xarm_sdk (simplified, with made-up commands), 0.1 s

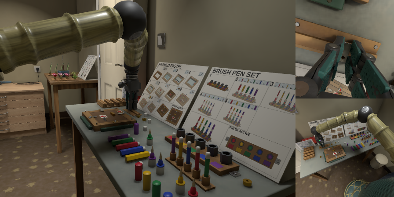R 837 109 830, 0 0 -100, 19 98 0, 14. Camera 161 -872 1124, 61 76 -21, 78 -62 2
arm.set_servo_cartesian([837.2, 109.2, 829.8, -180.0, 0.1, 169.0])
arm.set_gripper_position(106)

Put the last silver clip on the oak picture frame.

arm.set_servo_cartesian([836.8, 109.7, 827.5, -180.0, 0.0, 169.1])
arm.set_gripper_position(68)
